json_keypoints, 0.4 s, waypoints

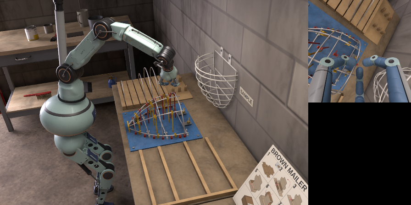R 521 -195 1036, 15 45 -88, 98 4 19, 16, tips 0 -16 133, 14 8 133, -13 8 132. Base. Camera 180 -1699 1871, 13 84 -53, 98 -20 -7
{"arm": {"points": [502.4, -248.6, 1141.7, 503.3, -195.6, 1032.6, 538.2, -194.2, 1039.4], "thumb": [0.0, -16.3, 133.0], "index": [13.6, 8.0, 132.5], "middle": [-13.3, 7.7, 132.3]}, "base": [0.0, 0.0, 0.000]}

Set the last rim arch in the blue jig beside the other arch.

{"arm": {"points": [469.3, -77.9, 1157.2, 465.6, -40.6, 1041.8, 501.4, -39.9, 1046.5], "thumb": [0.0, -16.3, 132.9], "index": [13.2, 8.8, 132.2], "middle": [-13.3, 8.4, 132.1]}, "base": [0.0, -0.3, 0.000]}
